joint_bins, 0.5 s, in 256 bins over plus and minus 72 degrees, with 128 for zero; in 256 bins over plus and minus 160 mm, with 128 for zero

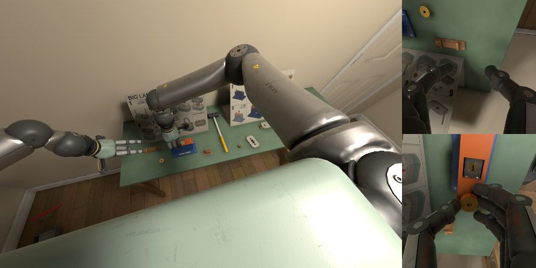R joints 89 3 -114 86 -65 1 -15, 484 30 959, 0 0 -100, -99 -16 0, 21, tips 0 -19 145, 23 14 146, 0 20 147, -23 12 146. L joints 71 69 -85 123 -64 -17 45, 468 268 1018, 25 -19 -95, 8 98 -18, 44, tips 0 31 145, 23 -103 129, 0 -30 147, -23 -103 129. Torso joints 890. Base. Head -16 58. Camera 122 -16 1601, 50 -15 -85, -28 -96 0

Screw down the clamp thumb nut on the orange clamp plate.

120 130 140 125 117 120 223 12 128 127 128 128 129 128 128 129 128 128 129 128 128 128 128 128 128 128 128 89 128 128 128 128 128 128 128 128 128 128 128 128 127 128 128 128 128 128
